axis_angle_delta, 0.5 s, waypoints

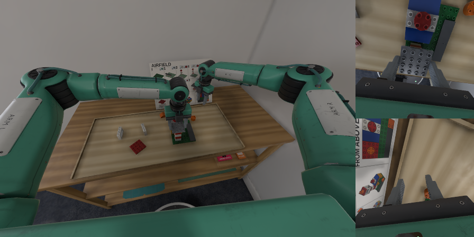R 729 -213 93, 0 0 -100, -83 -56 0, 46. L 509 -41 119, 0 1 -100, 8 -100 -1, 63. Base. Camera 136 -8 571, 68 -6 -73, -9 -100 0

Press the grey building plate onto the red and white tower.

right position: 0.0 0.0 0.0
left position: -0.1 0.0 -1.1; rotation: 0.18 0.98 0.01 0.6; gripper: 5.2
base: 0.0 0.0 0.0
